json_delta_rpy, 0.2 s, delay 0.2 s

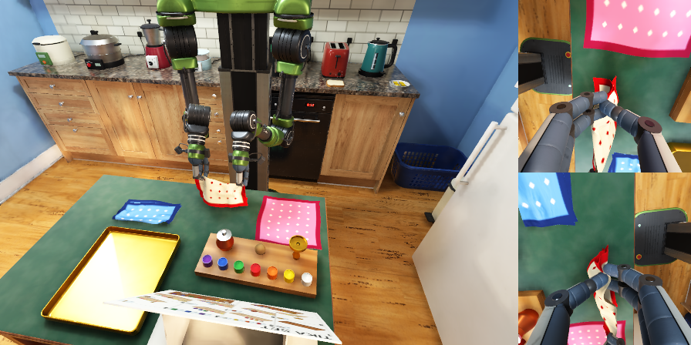R 444 -72 909, 0 0 -100, -100 1 0, 0, tips 0 -4 141, 12 7 144, -12 7 144. L 448 86 900, 0 -1 -100, 100 -1 0, 0, tips 0 1 141, 12 -5 145, -12 -2 144. Base. Camera 1143 258 1534, -77 -12 -63, -15 99 0

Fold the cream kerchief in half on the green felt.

{"right": {"position": {"x": -1.1, "y": 0.0, "z": 0.1}}, "left": {"position": {"x": -1.6, "y": 0.2, "z": 0.9}}}
